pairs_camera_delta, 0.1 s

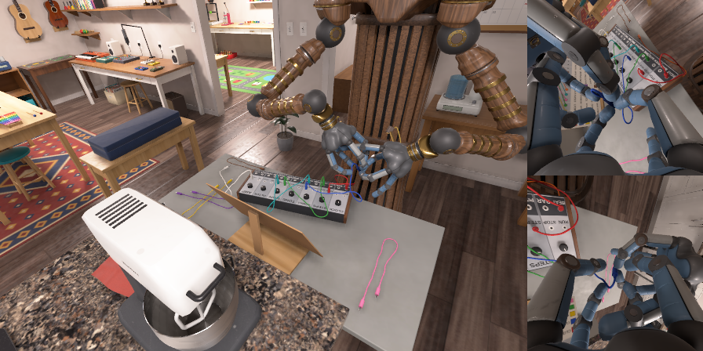R 343 -41 1012, 60 75 28, 23 18 -96, 52, tips 0 -36 179, 36 0 179, 0 36 179, -36 0 179. L 365 -14 1025, -70 33 63, 38 -58 72, 4, tips 0 10 163, 116 0 177, 0 -14 164, -116 0 177. Base. Camera 879, -9 -80 -59

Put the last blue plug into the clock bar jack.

R: position x=+6 y=+7 z=+2 rotation rx=-0.2 ry=+0.1 rz=+0.1 grip=-1 thumb thumb_x=+0 thumb_y=+0 thumb_z=+0 index index_x=+0 index_y=+0 index_z=+0 middle middle_x=+0 middle_y=+1 middle_z=+0 ring ring_x=+0 ring_y=+0 ring_z=+0 | L: position x=+0 y=+0 z=+0 grip=-4 thumb thumb_x=+0 thumb_y=-24 thumb_z=-23 index index_x=+0 index_y=+0 index_z=+0 middle middle_x=+0 middle_y=+36 middle_z=-40 ring ring_x=+0 ring_y=+0 ring_z=+0 | base forward=+0 left=+0 turn_left=+0.0
